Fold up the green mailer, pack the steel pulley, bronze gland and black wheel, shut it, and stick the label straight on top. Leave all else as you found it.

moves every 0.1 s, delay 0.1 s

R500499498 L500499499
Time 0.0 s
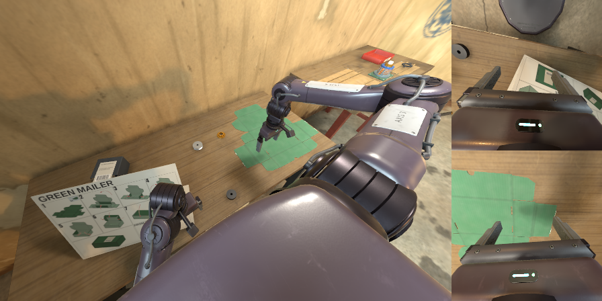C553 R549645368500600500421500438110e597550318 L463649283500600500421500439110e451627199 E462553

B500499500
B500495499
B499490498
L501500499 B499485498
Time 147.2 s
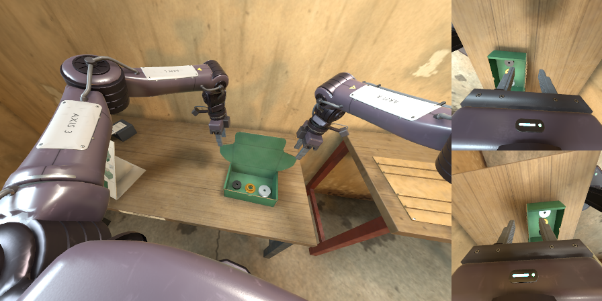C548 R575622354488599501478498402051e588537279 L495622372512599496522501597051e434536323 E520548

R502500496
hold
hold
R498513498500500500496 L502513497499499500496
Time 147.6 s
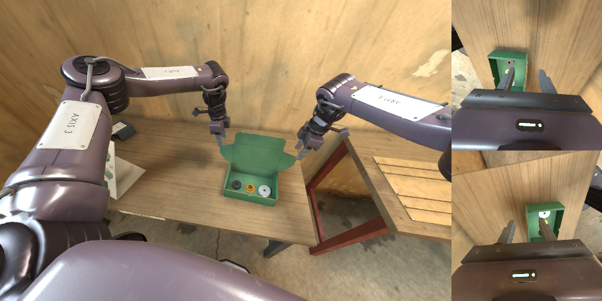C548 R575623354488599501478498402051e589537279 L495622372512599496522501597051e434536323 E520548

R496526498 L503526496
R496528498 L503528497
R497521499 L503521498
R498511497 L502511498500500500496
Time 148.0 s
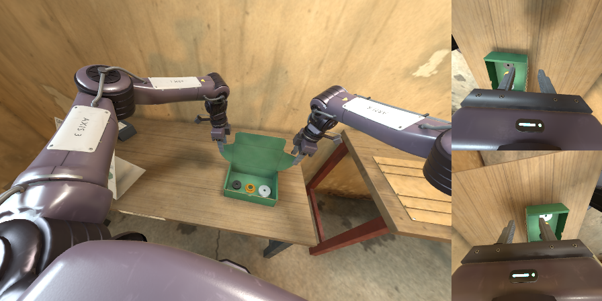C548 R574632354487599501478498402049e588542280 L496633371512599495522502598047e436541324 E520548

R499503497500500500496 L500502498501500500496
R500499497 L499498498501500500496
R500499497500500500496 L499498498500500500496
L500499499500500500496
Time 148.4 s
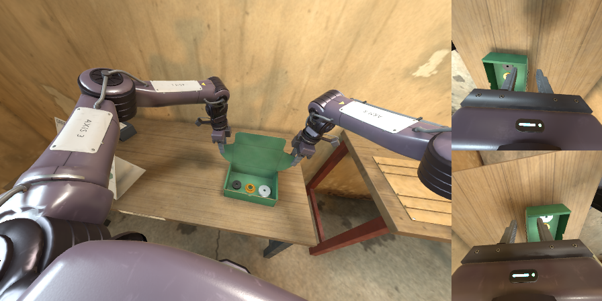C548 R573634354488599501478498402039e588544280 L496634371512599496522502598039e436542325 E520548

R500500498500500500496 L501500499500500500496
L500500498500500500496
R500499498500500500496 L500499498500500500496
L500499498500500500496
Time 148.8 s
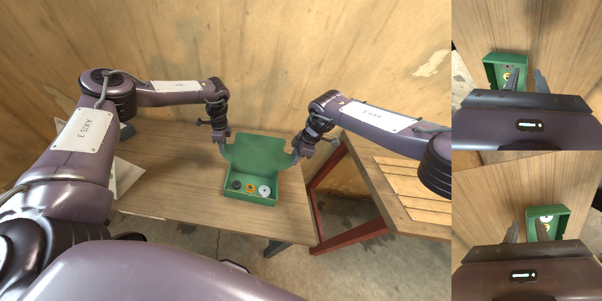C548 R573634354488599500478498402031e588544280 L496634371512599495522502598031e436542325 E520548

R500499497500500500496 L500499498500500500496
L500499498500500500496
R500499498501500500496 L500499499500500500496
L500499499500500500496
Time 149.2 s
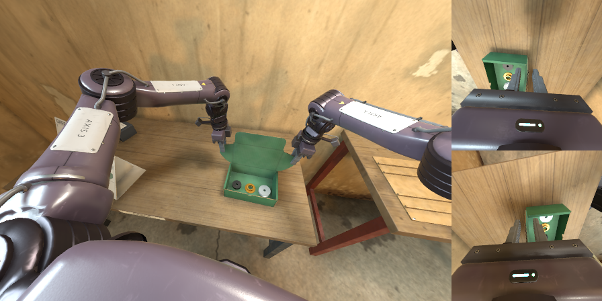C548 R573634354488599500478498402023e588544280 L496634371512599495522502598023e436542325 E520548

R500499498500500500496 L500499498500500500496
L500499498500500500496
R500500497500500500496 L500499498500500500496
L500499498500500500496
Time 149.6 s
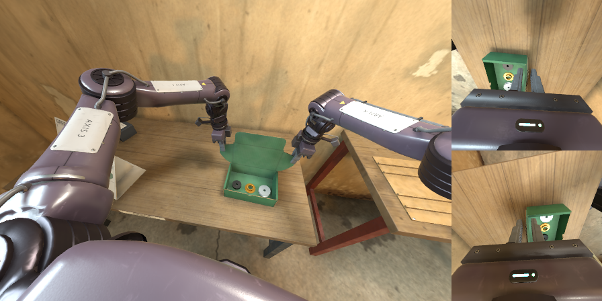C548 R573634354488599501478498402015e588544280 L496634371512599495522502598015e436542325 E520548

R500500498500500500496 L500499498501500500496
R500499498 L500499499501500500497
R500499497500500500497 L500499499500500500497
hold
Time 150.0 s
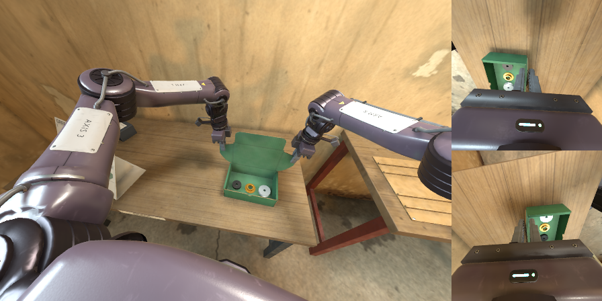C548 R573634354488599501478498402005e588544280 L496634371512599496522502598005e436542325 E520548

R500499498500500500497 L500499498500500500497
hold
R500499497500501500500 L499499498500499500500
R499499495500506500500 L499499495500493500500
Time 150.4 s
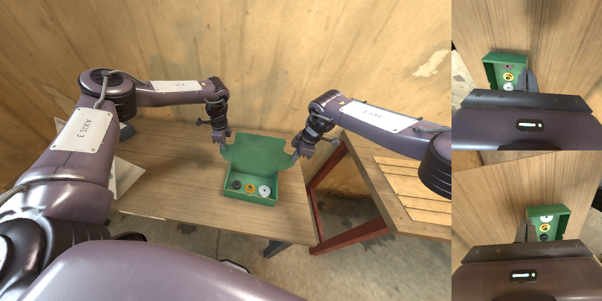C548 R573634354488599501478498402002e588544280 L496634371512599495522502598002e436542325 E520548

R498499492500512500500 L499499493500487500500
R497499490500517500506 L499499491500483500506
R496499489500520500500 L500499489500480500500
R495499489500523500500 L500499488500478500500e495501499
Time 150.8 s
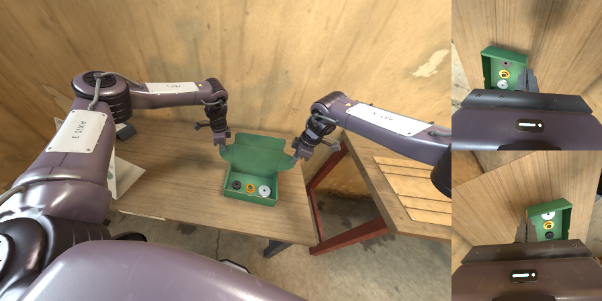C548 R573634351489599504459499409002e593544278 L496634369512599499501501600002e432543324 E520548

R494499489500524500500 L501499488500476500500
R493500488501526500500 L503499486501474500500
R491500487503527500500e512504491 L504500484503473499500
R490501486505528500500 L505501482505473498500
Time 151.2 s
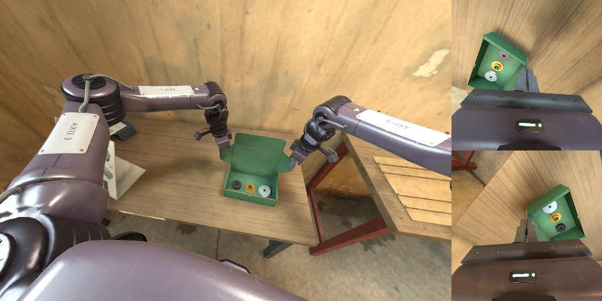C548 R570634347492599509428501431003e600546273 L497634364512599506463499593003e428544323 E520548

R489502486507528500500 L505502481506473497500
R488504486509528501500 L506504481508473496500
R487505486511528501500 L507505481509473494500e498506500
R487507487512526502500 L508507482510474493500
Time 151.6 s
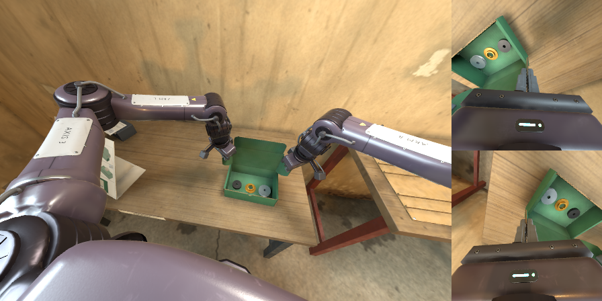C548 R565635341499597524406507468003e607549267 L499635356511597522428493569003e423548322 E520548

R487508488513524503500 L508508483510475492500
R488508489514523503500 L508509484510478491500
R489509490514520504500 L507510485511481491500
R490510491514517504500e502511498 L506511486511483490500
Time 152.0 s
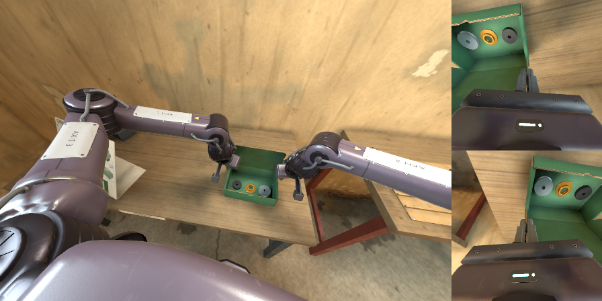C548 R559639337508590544400506505003e611555264 L502639350511590543407494537003e423552323 E520548

R491510492513514503500e501512500 L505511487510486491500
R494510493512508501500e500514497 L503511490510492493500
R497510493511503499500e503510494 L501511491510498496500e500522499
R498509493510501498500 L500511492510500497500e495525496
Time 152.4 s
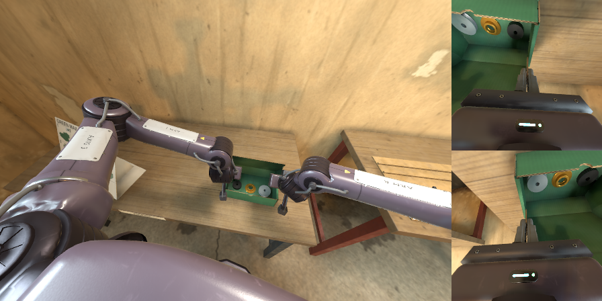C548 R556644334514579560403499523003e612561262 L503643346513579560402501520003e427557324 E520548

R498508494509500498500 L500510493509501498500e494522495
R498507495507500499500 L500509494507501499500e495515497
R499506496506500499500 L500508495506501499500e496508497
R500504497504500499500 L499506496504501499500e496503497
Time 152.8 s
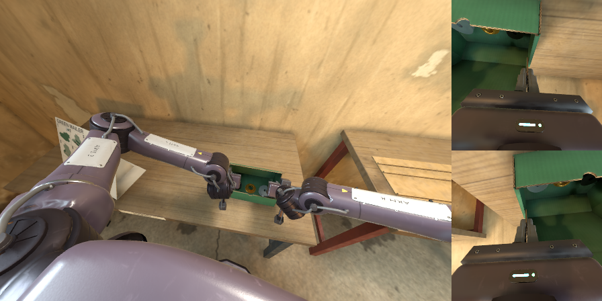C548 R556647332516569570403498524003e613563260 L503647344515569571402502520003e425567322 E520548

R500502498502500499500 L499504497e497501498
L499503498500500500500e498500500
hold
L500502498
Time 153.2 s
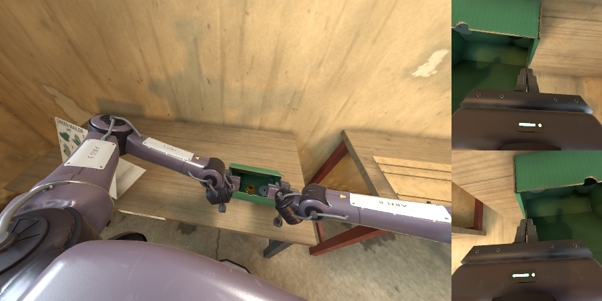C548 R556648332517566573403499523003e613562261 L503648344516566573402502519003e423568322 E520548

L500502498499501501500
hold
R500499499499500500490 L500502498499501501524
hold
hold
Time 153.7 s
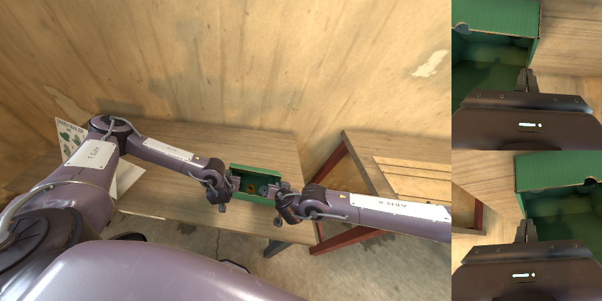C548 R556648332517567573403499523003e613562261 L503648344516566573402502520003e423569321 E520548

hold
hold
L500499499500500500500
L500498498
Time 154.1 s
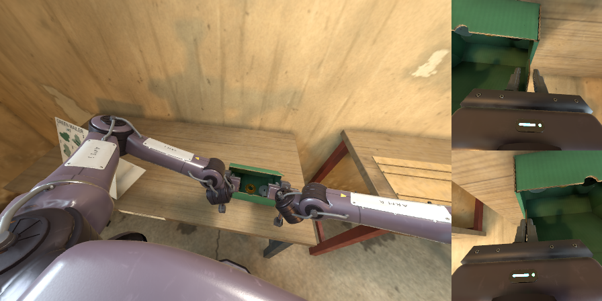C548 R556648332516567572403499523002e613562260 L503648344516567572402501520027e424569321 E520548

L499493492e494511495
L498488485e487525489
L496485483e485536483
L495485484e485540479
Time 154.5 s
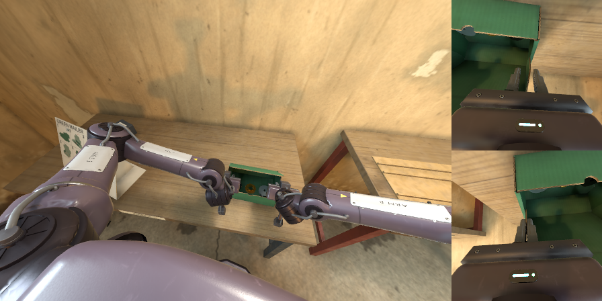C548 R556648331516567572403499523002e613562260 L503646340516567572402502520027e420575318 E520548

L490490491e483518484
L485494498501500500474e482488496
L479495506500502502500e480461505
L474497511499504504500e474449501
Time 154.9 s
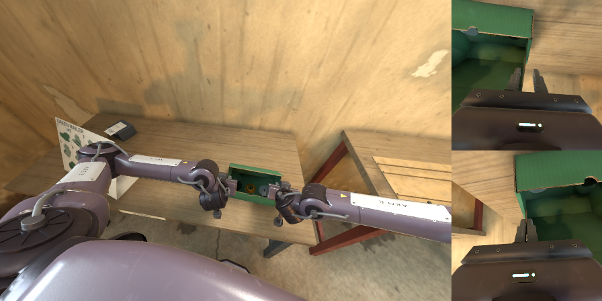C548 R556648332516567572403499523002e613562260 L498641337516567573402501520027e413582312 E520548

L472497514499505505500e470453492
L475496519498509509500e475466489
L481493531497517517500e486475493
L491492537495524523500
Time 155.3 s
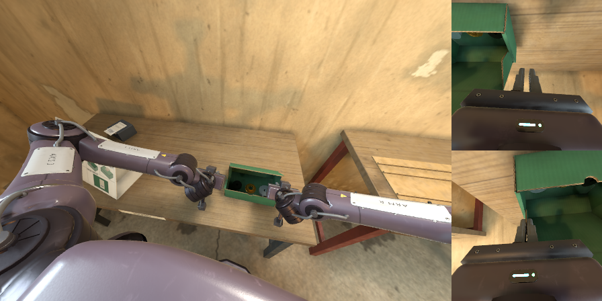C548 R556648332516567572403499523002e613562260 L487640344516570570405492529003e401563310 E520548

L505492534493528524500
L518493529491529523500
L526494524491529521500
L531493521490529520500e546485526
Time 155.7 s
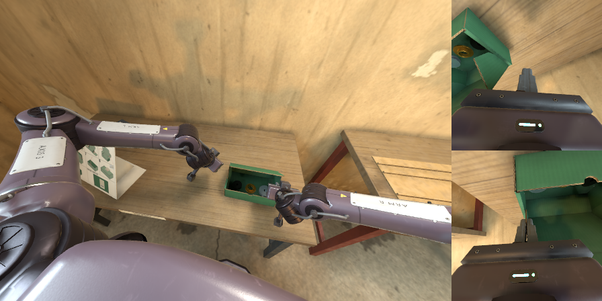C548 R556648332517567572403499523002e613562260 L488637359515582555432468566000e406556314 E520548

L533493519490529520500e553484524
L537497516490528518500e559488521
L545505511491526515500
L551513505492524512500
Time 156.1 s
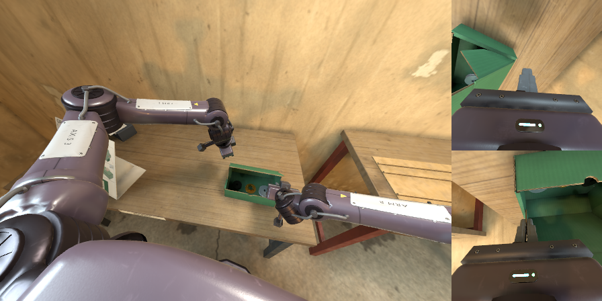C548 R556648331517567572403499523002e613562260 L502636368510593536477467592000e427550324 E520548

L554518500493522509500
L548522498495518506500
L535526497497513504500
L519530496498507502500
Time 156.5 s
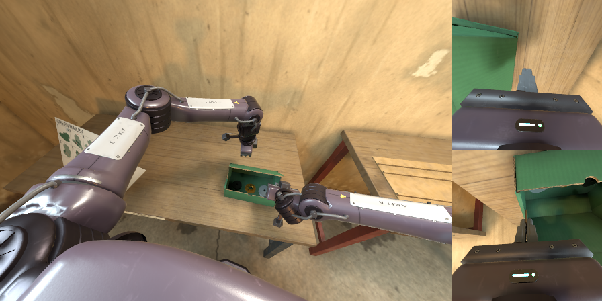C548 R555648331516567572403499523002e613562260 L525644369505597522513477596000e456553326 E520548

L506531496499503501500
R499500500501500500524 L499529496e511516497
L497525496e505512497
R499497497 L498517496
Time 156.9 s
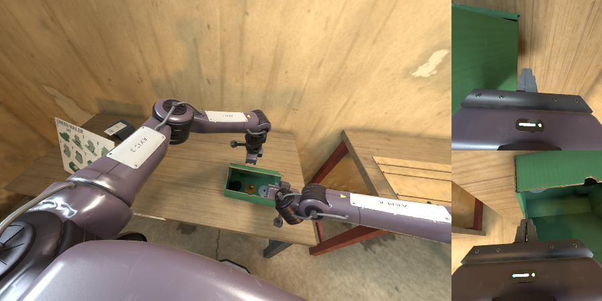C548 R556648331516567573403499523002e613562260 L530657368504598520521480596000e465560325 E520548

R497491491 L499507497
R496485485
R496485483
R499487485
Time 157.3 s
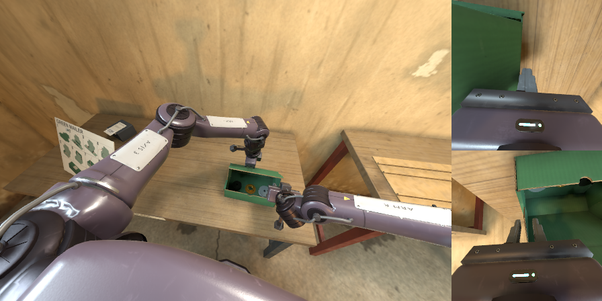C548 R555645328516567573403499523026e614562258 L530662367504598519521480596000e466562324 E520548

R506492489
R518494492499497498474
R534493493497491495500
R537488494495483491500e524477451 L499502499
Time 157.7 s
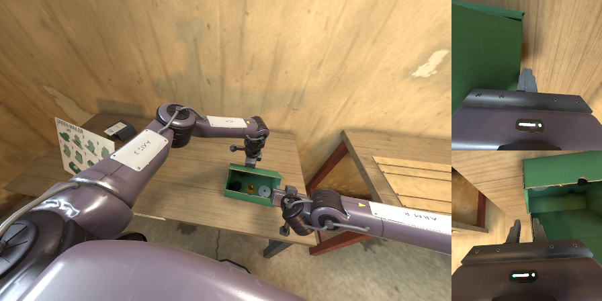C548 R559641323516567573402500521026e619559252 L530662367504598519521480596000e466562324 E520548

R526483498493475486500e518489454 L499505500
R513480500491470483500e508484474 L499507501
R504476501491469481500 L499508503
R498473500493470479500 L499509504
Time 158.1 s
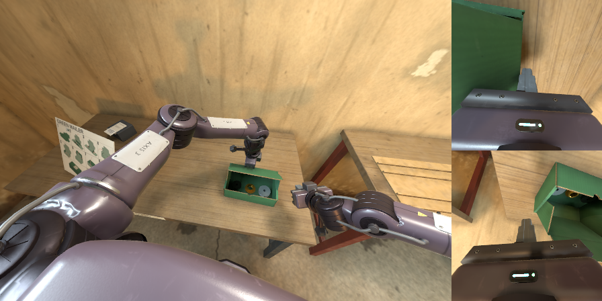C548 R570635322504572569403520485000e626550235 L529663368504598519521480596000e466563325 E520548

R491467497495471478500 L499508503
R480465494497472477500e492473514 L499506501
R467470493499473477500e485470529
R455479495501476478500e475471546 L498502499
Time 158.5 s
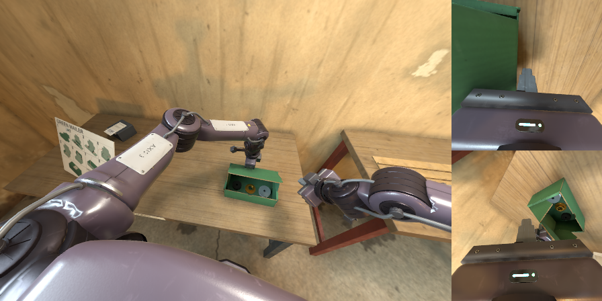C548 R566621321499577564431545444000e624540235 L530666369504598519521481596000e469565323 E520548

R446490497502480481500e464476559 L498502499
R440498499503483484500e451481566
R438502499503484486500e440486564
R439506499504487488500e433494558
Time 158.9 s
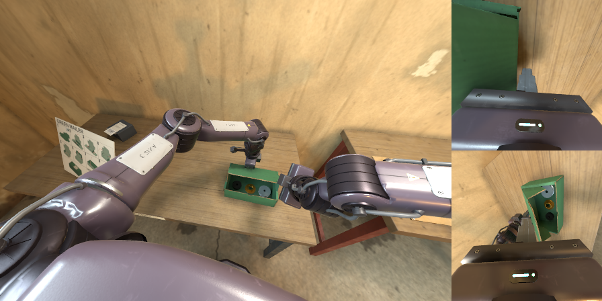C548 R545616319501575566468562429000e609528259 L530666369504598519521481596000e469565323 E520548

R442513501504493493500e429502549
R451515501503498498500e438505535
R474508500
hold
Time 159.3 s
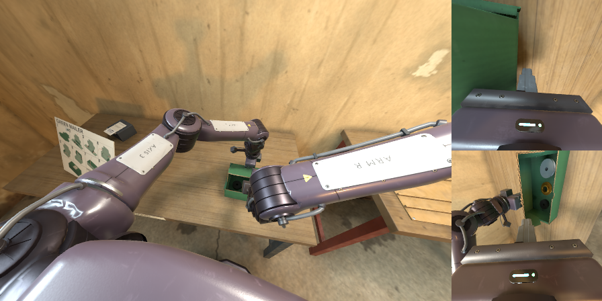C548 R521620320501572570484569429000e579527280 L531666369504598519521481596000e469565323 E520548

R501500497
hold
hold
hold
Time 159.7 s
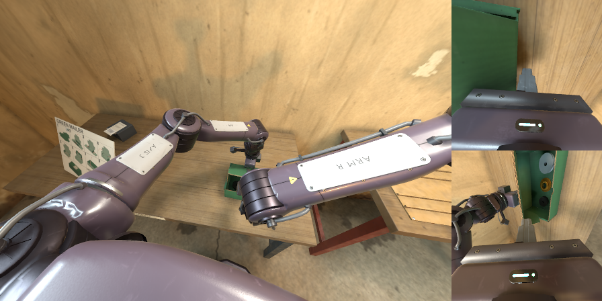C548 R519621320501571570484569430000e577527281 L530666369504598519521481596000e469565323 E520548

R500499499
R500499500
hold
hold
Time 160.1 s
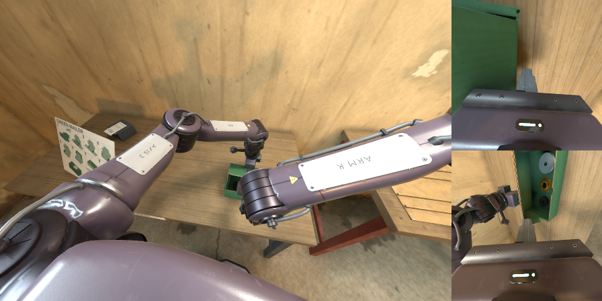C548 R519621320501572570484569429000e577527281 L530666369504598519521481596000e469565323 E520548

R500500504
R501502509 L498500498
R501503511
R500503510501500499500 L498500499
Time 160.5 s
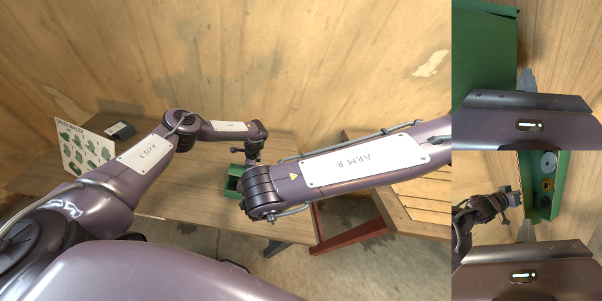C548 R519622322501572570484569429000e578528281 L530666369504598519521480596000e469565323 E520548

R499506503
R498513498 L498501498
R498517496
R499518496
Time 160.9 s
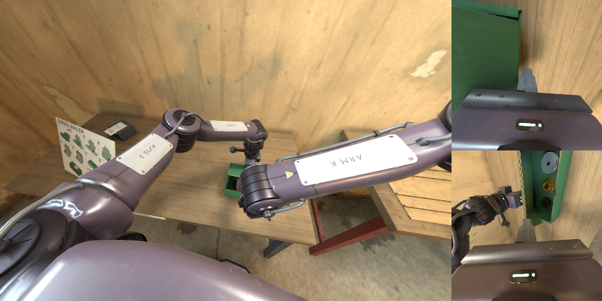C548 R519624324502571571485570430000e577530283 L530666370504598520521480596000e469565324 E520548

R499520496e495511505
R499523497e495512505
R500524499e495514505
R500525501 L499501497500500500500
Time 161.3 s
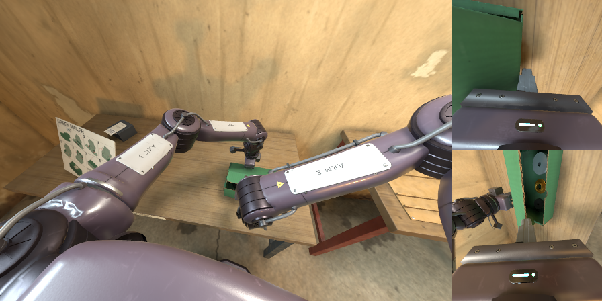C548 R518632320501571570485570430000e574535285 L530666371505598520521479596000e469565324 E520548

R501523503
R501520504
R501518506
R501516507
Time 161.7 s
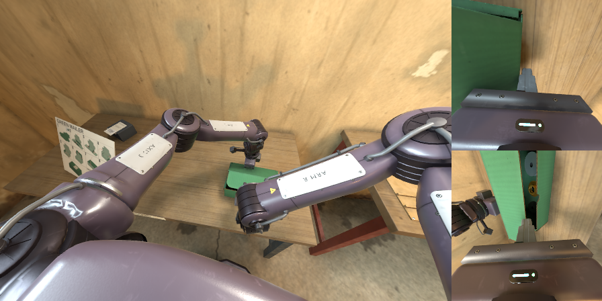C548 R518641320502571570485570430000e572541286 L530666370504598520521479596000e468565323 E520548

R502514509
R503512511e499500500 L499501498
R503509513
R503505514500500500500
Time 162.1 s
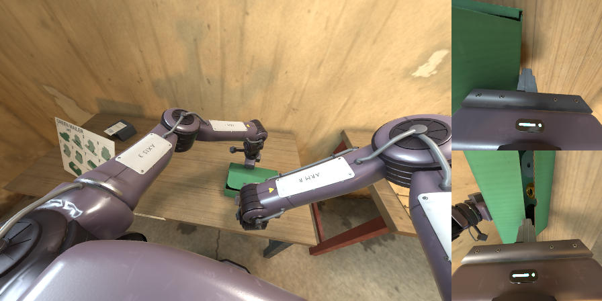C548 R519648324501571570485570430000e572544287 L530666370504598520521479596000e468565323 E520548

R503503515
R503501514
R502499509
R501498504
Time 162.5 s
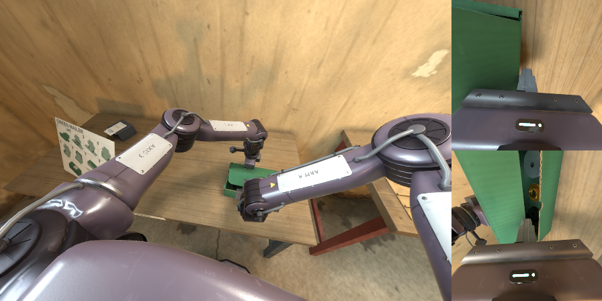C548 R520650330501572570485569429000e572544287 L530666370504598519521480596000e468565323 E520548

hold
hold
R500500501 L499505498
R500502500 L499508499
R500502500 L499511500
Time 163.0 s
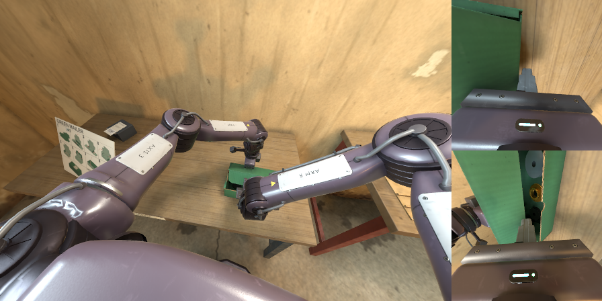C548 R521651331501572570485569429000e572544287 L530666370504598519521481596000e469565323 E520548

R500501501 L499512501
R500501501 L500513501
R500502500e503506500 L500514501
R500503499e507510499 L500514501
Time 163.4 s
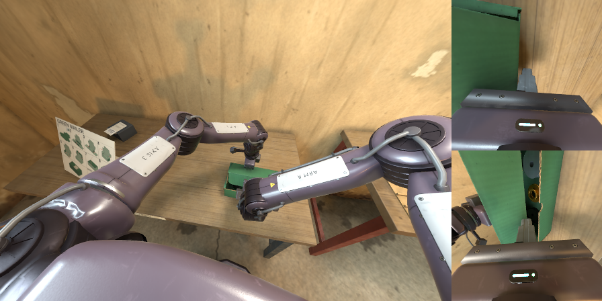C548 R521652330501572570485569429000e572545287 L530669371504598518521482596000e471567323 E520548

R500503498e506509499 L500514502
R500504498e502507501 L500515502
R499505498 L500514501
L499512501
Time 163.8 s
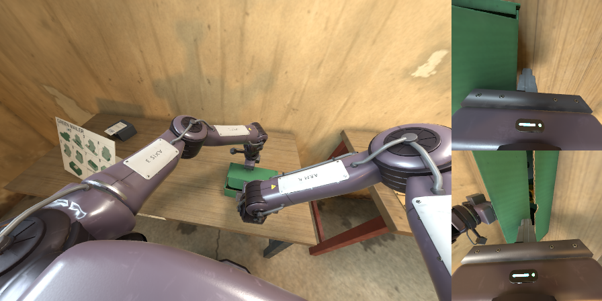C548 R520654329501572570485569429000e574549287 L530672371504598517521482596000e473569322 E520548

R500500501
hold
hold
hold
